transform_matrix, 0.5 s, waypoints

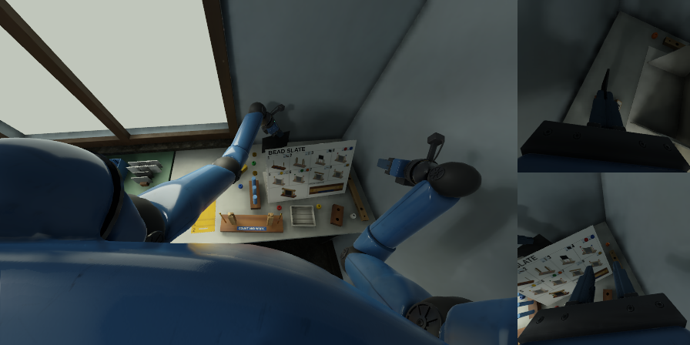R 524 -308 379, 66 8 -74, 12 -99 1, 34. L 739 94 177, 34 -46 -82, -81 -59 0, 3. Base. Camera 95 19 868, 48 14 -87, 29 -96 0
right matrix: 0.738 0.122 0.664 0.524 0.096 -0.992 0.076 -0.308 0.668 0.007 -0.744 0.379; gripper: 0.034
left matrix: 0.486 -0.806 0.338 0.739 -0.660 -0.592 -0.462 0.094 0.572 0.001 -0.820 0.177; gripper: 0.003
base: 0.000 0.000 0.000

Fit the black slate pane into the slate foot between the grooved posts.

right matrix: 0.737 0.122 0.664 0.523 0.096 -0.992 0.076 -0.308 0.669 0.007 -0.744 0.379
left matrix: 0.486 -0.805 0.340 0.690 -0.661 -0.593 -0.460 0.103 0.572 -0.001 -0.820 0.209; gripper: 0.000
base: -0.001 0.001 0.000
